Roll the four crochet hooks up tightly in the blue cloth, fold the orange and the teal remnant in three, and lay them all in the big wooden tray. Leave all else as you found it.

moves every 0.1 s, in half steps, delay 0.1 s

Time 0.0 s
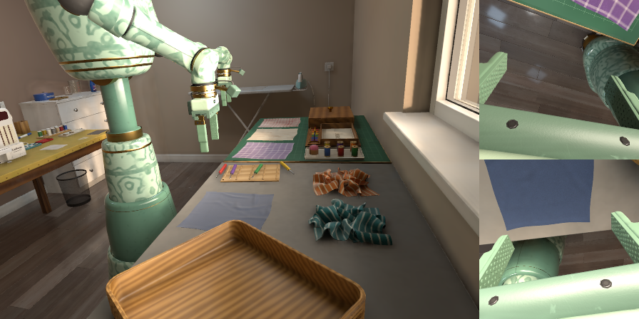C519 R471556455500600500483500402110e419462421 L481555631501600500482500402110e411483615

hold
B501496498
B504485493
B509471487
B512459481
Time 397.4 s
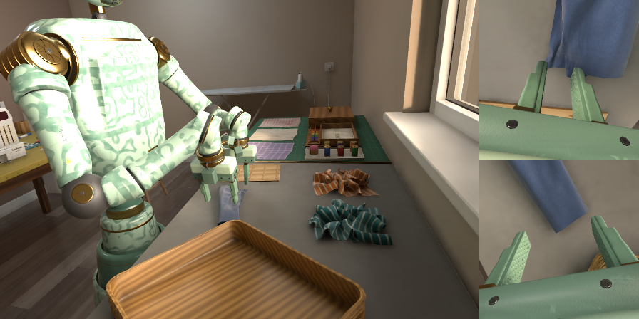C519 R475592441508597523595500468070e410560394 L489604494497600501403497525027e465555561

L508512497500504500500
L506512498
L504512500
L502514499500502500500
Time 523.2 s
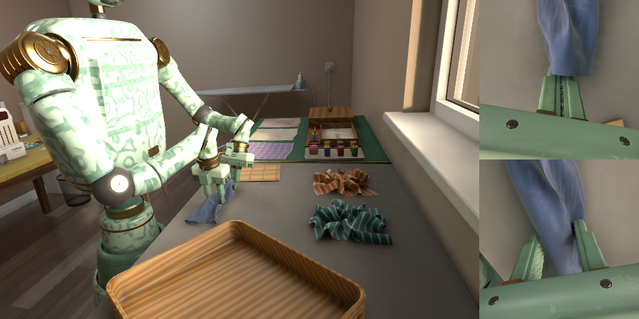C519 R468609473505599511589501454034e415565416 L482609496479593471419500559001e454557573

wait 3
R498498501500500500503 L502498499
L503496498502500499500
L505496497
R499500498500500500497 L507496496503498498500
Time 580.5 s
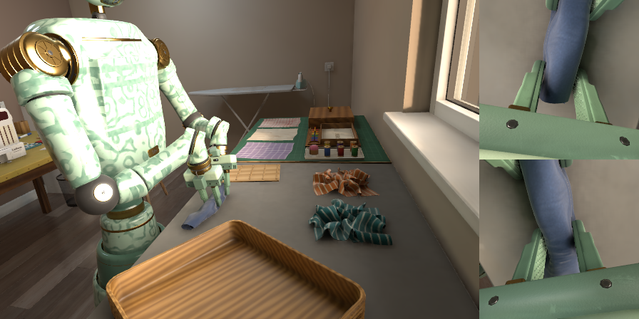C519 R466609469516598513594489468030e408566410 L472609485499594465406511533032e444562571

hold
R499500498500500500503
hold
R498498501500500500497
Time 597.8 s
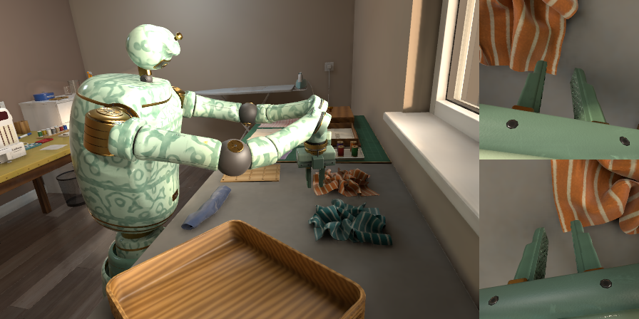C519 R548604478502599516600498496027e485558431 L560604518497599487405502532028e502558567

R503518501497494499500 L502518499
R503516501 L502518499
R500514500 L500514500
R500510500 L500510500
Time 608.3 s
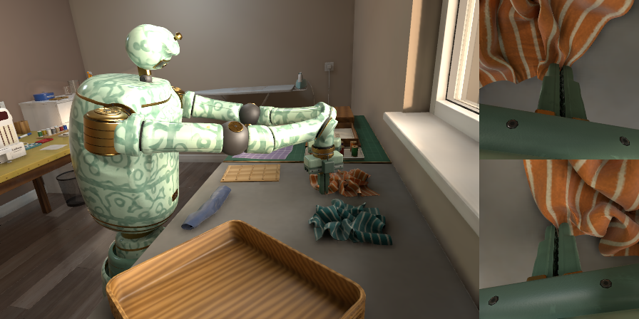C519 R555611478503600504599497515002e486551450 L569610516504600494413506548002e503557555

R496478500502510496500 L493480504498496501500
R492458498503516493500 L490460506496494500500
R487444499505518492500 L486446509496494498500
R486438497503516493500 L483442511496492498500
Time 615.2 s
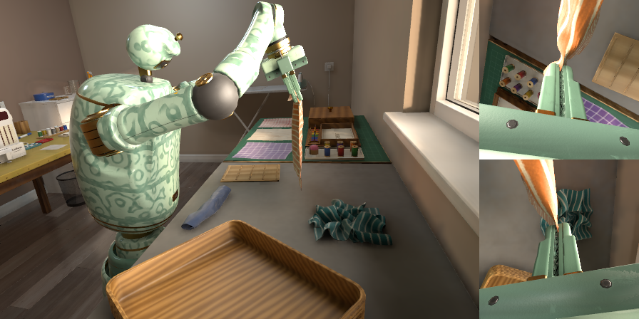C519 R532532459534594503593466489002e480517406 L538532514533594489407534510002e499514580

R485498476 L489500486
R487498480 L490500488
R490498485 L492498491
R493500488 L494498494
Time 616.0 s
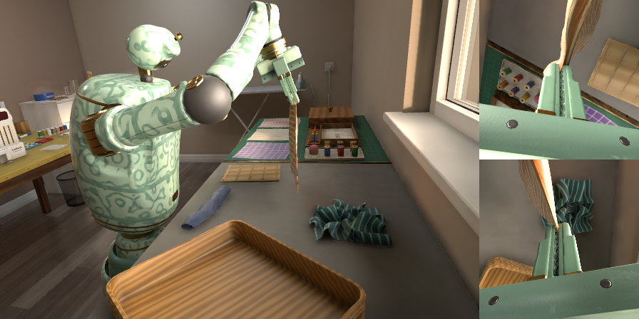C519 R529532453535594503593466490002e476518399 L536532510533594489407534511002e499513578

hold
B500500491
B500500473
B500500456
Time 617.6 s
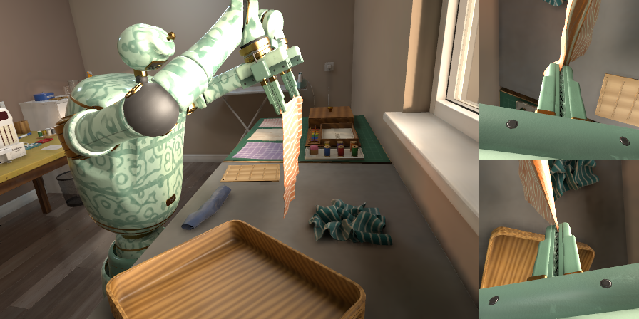C519 R516532426535594496589466470002e453518384 L534532480530594482411534530002e513513554

hold
hold
hold
hold
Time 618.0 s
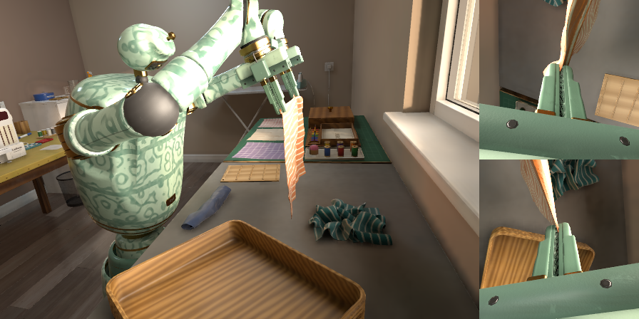C519 R516532426535594496589466470002e453518384 L534532480530594482411534530002e513513554

hold
hold
hold
hold
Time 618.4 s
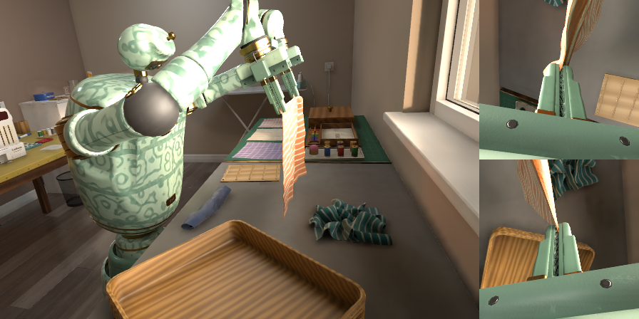C519 R516532426535594496589466470002e453518384 L534532480530594482411534530002e513513554

hold
hold
hold
hold
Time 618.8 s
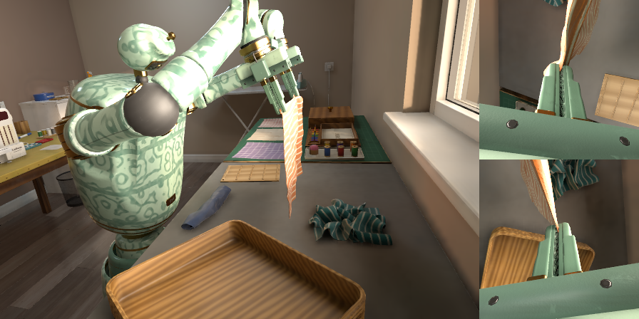C519 R516532426535594496589466470002e453518384 L534532480530594482411534530002e513513554

hold
hold
hold
hold
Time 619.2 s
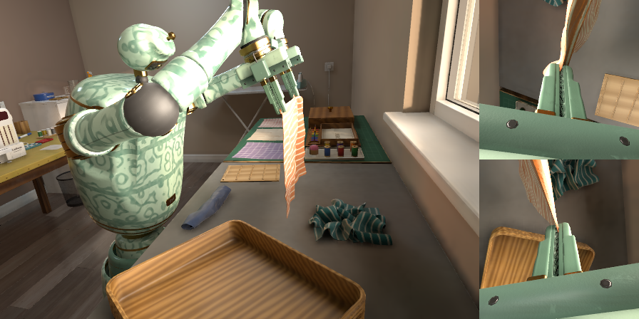C519 R516532426535594496589466470002e453518384 L534532480530594482411534530002e513513554

hold
hold
hold
hold
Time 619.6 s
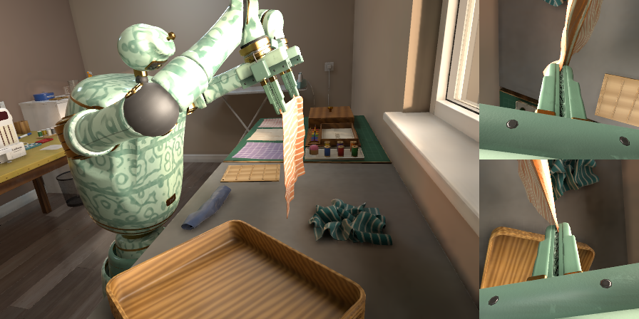C519 R516532426535594496589466470002e453518384 L534532480530594482411534530002e513513554

hold
hold
hold
hold
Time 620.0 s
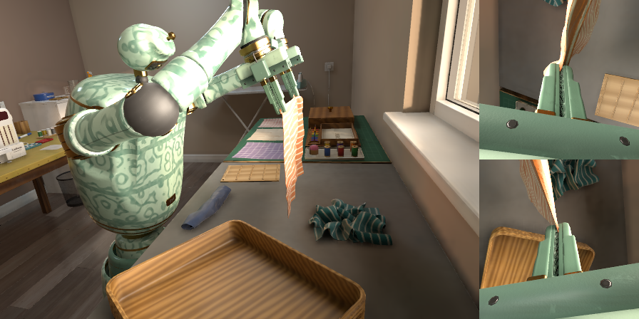C519 R516532426535594496589466470002e453518384 L534532480530594482411534530002e513513554

hold
hold
hold
hold
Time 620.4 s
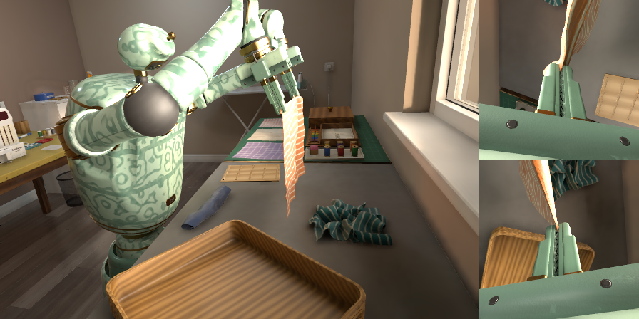C519 R516532426535594496589466470002e453518384 L534532480530594482411534530002e513513554

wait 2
R498500501 L498500501
R498510501 L497510499
R497520502 L497522499
R495532503 L494532499
R493540504 L491538501
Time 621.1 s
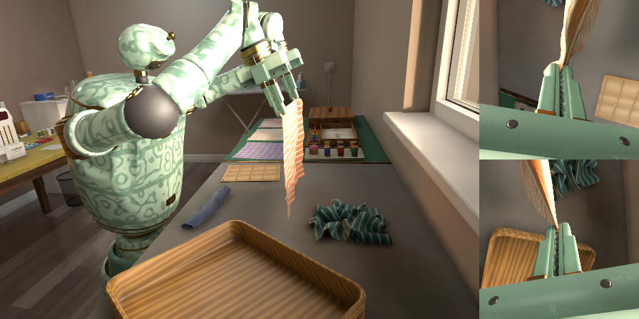C519 R516534426535594496589466470002e453519383 L534534479530594482411534530002e513514554

R490542506 L487542501
R487538506 L485538502
R484534508 L479534504
R478532509501500502500 L475530506
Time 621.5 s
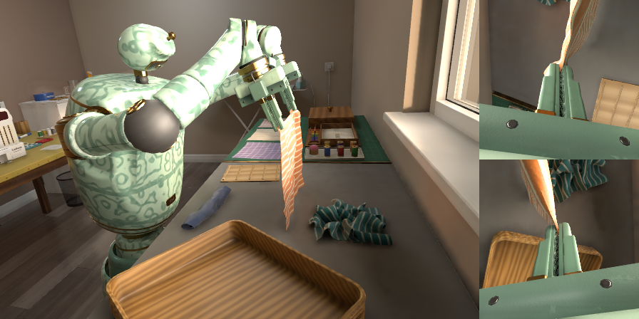C519 R514543427535594495589465470002e453525381 L532543480530594482411534530002e515519556

R470528509 L470528509
R465524512e490516488 L464526511
R459524514 L459524514
R458524512 L460522516501500502500
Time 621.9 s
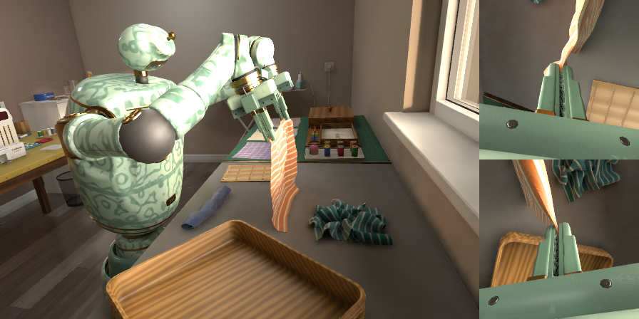C519 R509549429535594496589466470002e451529378 L526549481530594482411535530002e515522559

R461524513 L461524513e501512509
R463526512501500502500 L463526512501500502500
R464528514502500503500 L465526512502500503500
R464526514502500506500 L465526512503500505500
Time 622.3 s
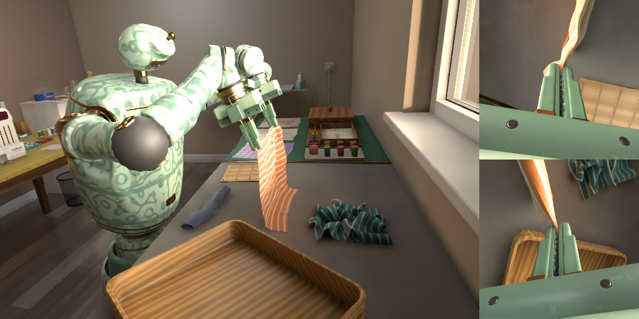C519 R500555432534594496589466470002e448531375 L518555484530594482411534530002e515524562

R464526511502500506500 L463528512502500506500
R466528510502500506500 L464528511502500506500
R467528511503500505500 L467528511
R467530511503500505500 L467530511503500505500
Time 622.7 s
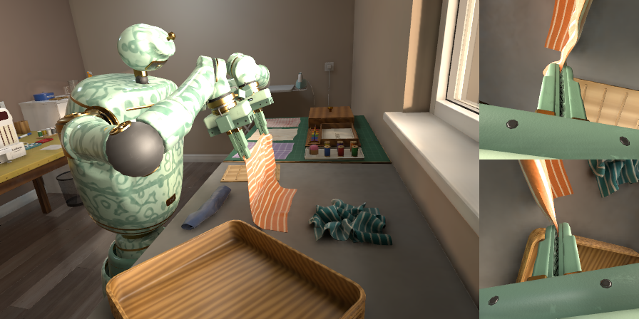C519 R493561434531595497590470470002e446532374 L510561487526595484409530530002e515525563

R467530511502500506500e498520497 L467530511503502508500
R467532511503500508500 L469530510503502508500
R470532512504500510500 L470532509503500508500
R470534509502500511500 L469534510504500510500
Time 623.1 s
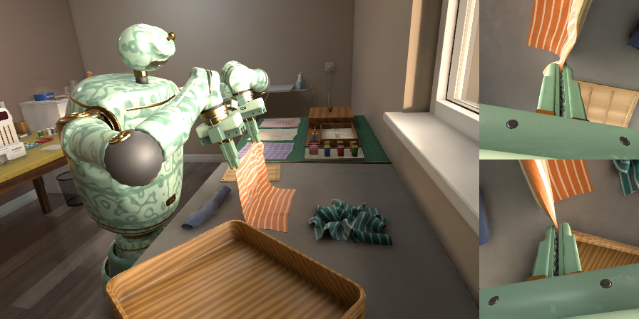C519 R486568437526596499592474469002e445536373 L503568489522596485408525531002e515528564

R470536509502500511500 L470536509504500510500
R473536510504500510500 L473536510504500510500
R477530508503500508500 L477532508503500508500
R478526507502502506500 L478526507503500508500
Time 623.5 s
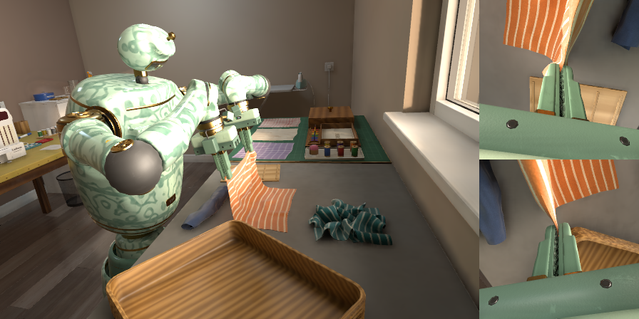C519 R480576439519598501593482469002e445540372 L497576491515598488407518531002e515532564

R484520505502502506500 L484520505502500506500
R489514505 L489514505500500504500e500520500
R494508502501500502500 L494508502
hold
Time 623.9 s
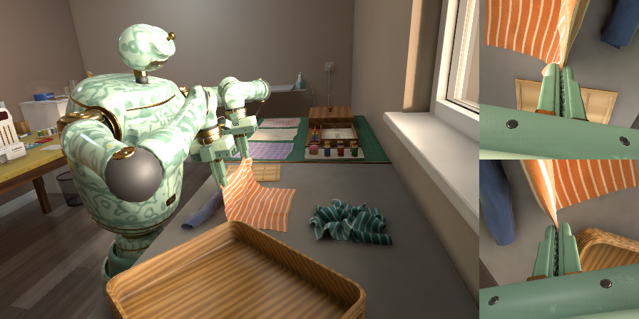C519 R477581440515599502594486468002e444543372 L494581492511599489406514531002e515536564

hold
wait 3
L498498501
R498500501501498502500 L498500501501500502500
R499506503500498504500 L496506505500498504500
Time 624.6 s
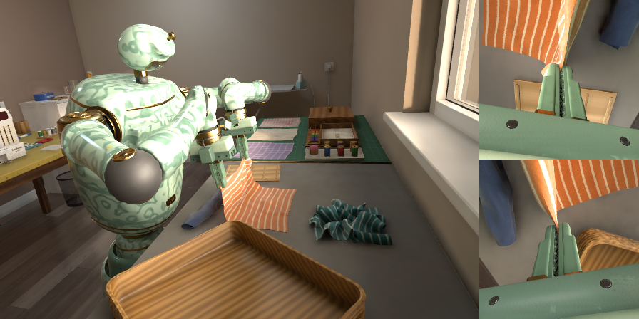C519 R476581440515599502594486468002e444543372 L494581492511599489406514531002e515536564

R502512503504498510500 L494512506503498508500
R502518506504496514500 L494518509504496514500
R500522504505496516500e503528508 L494522509506496517500
R503524505506496517500 L495524508506496517500
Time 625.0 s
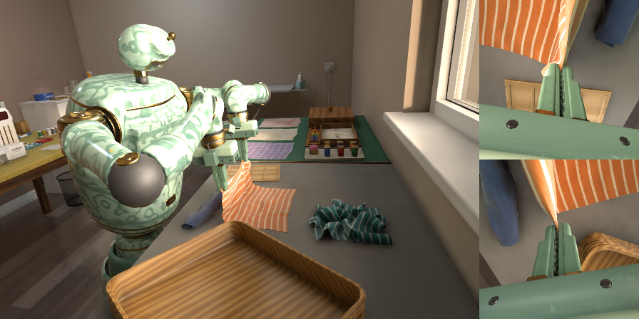C519 R477584441507600505595495471002e445545373 L493584494503600492405505529002e515538565

R503524505506496517500 L497524507505498518500
R502524503505498518500 L502524506505498518500
R504522502505500518500 L503524505505500518500
R504522502506500517500 L504522502506500517500
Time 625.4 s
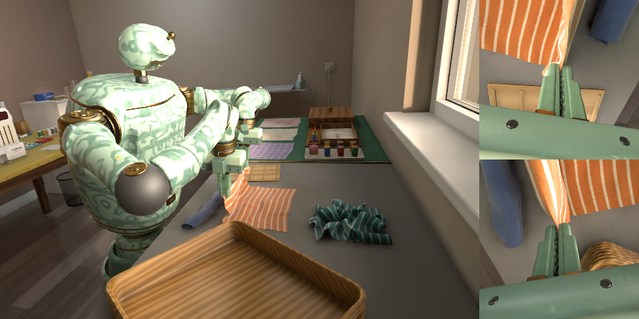C519 R478590441493599509596509473002e446551375 L493590495490599496404491528002e514543567

R504522502506500517500 L506522501506500517500
R504522500505500518500 L507520500505500518500
R508520497505500518500 L507520500505500518500
R509518499505500518500 L509520499505500518500
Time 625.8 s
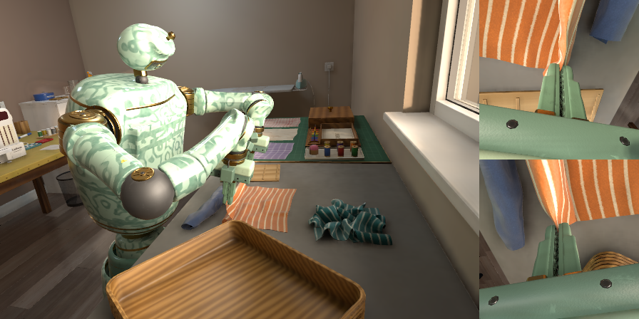C519 R479595441480597513593523473002e447554377 L494594495476597500407477528002e514547567

R509518499505500518500 L509520499505500518500
R510520496505500518500 L509518499506500517500
R510518496505500516500 L511518498505500516500
R511518498504500514500 L510518496505500516500
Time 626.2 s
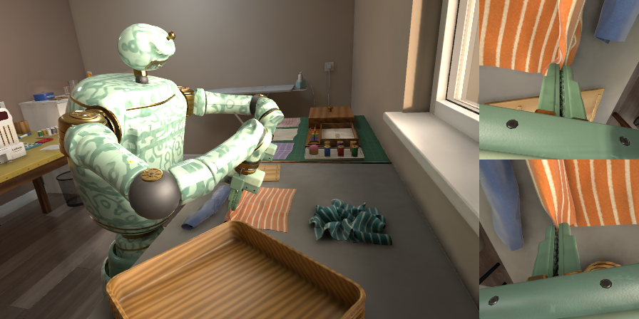C519 R481599441466593517589537475002e449555379 L497599495463593504411464526002e514550565

R511518498504500514500 L511518498505498516500
R510518496504500514500 L511518498504500514500
R510518496504502514500 L510518496502500515500
R510518496504502514500 L510518496503500512500
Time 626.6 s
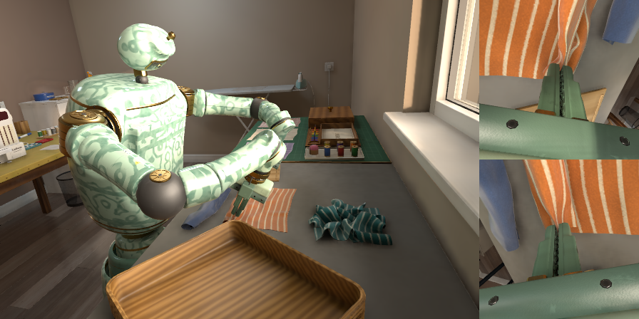C519 R484603440456588520585547476002e452557382 L499603494453588507416452525002e514553562

R510518496503500512500 L511516498503500512500
R510516496502500511500 L510514496504500510500
R508512497503500508500 L508512497503500508500
R505508497 L504510500
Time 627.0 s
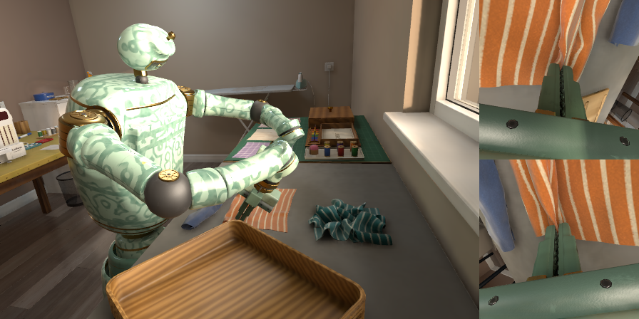C519 R486607440449583522580556477002e454559386 L501607493445583509420445524002e514555559

R503506501499500503500 L502506499502500503500
R501502502499500503500 L502502499501500502500
L500500500
hold
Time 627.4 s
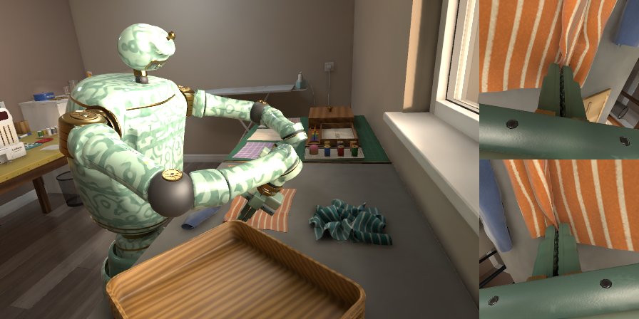C519 R487608439447582523579557477002e455559387 L502608493443582510421443523002e514556557

R497498499
R497498499500500500510 L498498501500500500510
R496496500500500500507 L496496500500500500507
R494494502500500500506 L496492500
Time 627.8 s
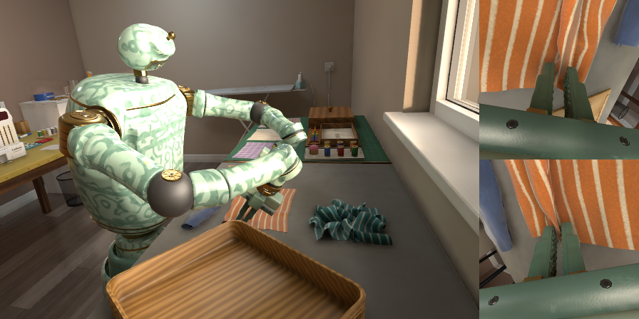C519 R487608439447582523579557477012e455559387 L502608493443582509421443523009e514556557

R494492502 L496492500500500500506
R497494502 L497494502
R498496501
hold
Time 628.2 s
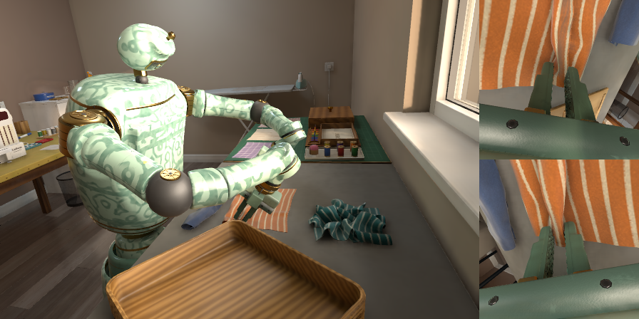C519 R486607440447582523579557477014e455559386 L501607493443582510421443523014e514555558

R500498500
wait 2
R506492498 L505490497
R512482497501500497500 L510482494499500498500
R519476493498500494500 L519476493498498494500
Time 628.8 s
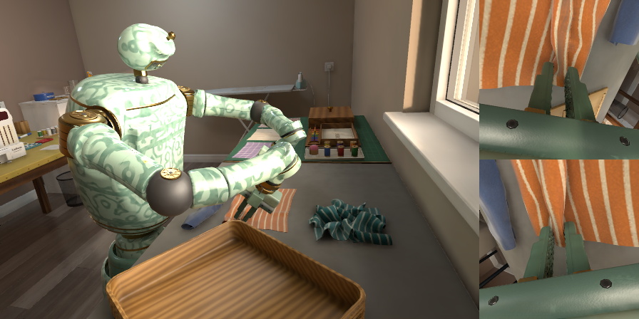C519 R486606439447582523579557477014e455558386 L502606493443582509421443523014e514555557

R525474491497500492506e508486502 L527472490497498492506
R533474489495500484500e504490500 L534474490495500484500
R536478486493500474512 L537478491493500474505
R536480486492500469500 L538480493492500469500
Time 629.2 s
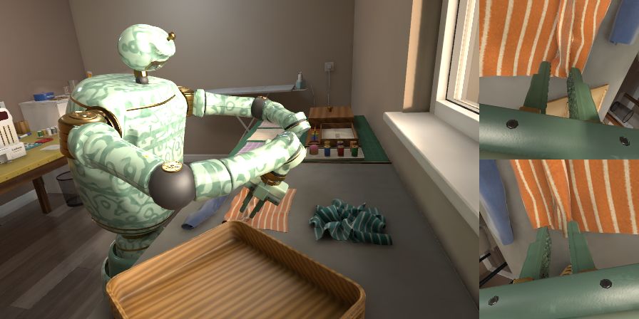C519 R492601438453586521583551476020e457555387 L508601491449586507417449524020e515551556

R536484486491500470504 L539484494492500469505
R535490488493500474500 L536488494493500474500
R530492488493500478500 L532492494493500478500
R521494492494500483500 L523494495494500483500e497506507
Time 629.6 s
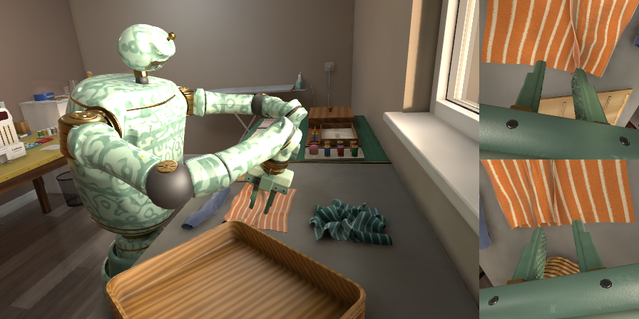C519 R500598434472595516591531474030e456554385 L516597489469595502409469526030e516548558

R516496495496500486500 L515496498497500488500e498508504
R508498497 L507498500498500494500
R502498499499500498503
L500498500
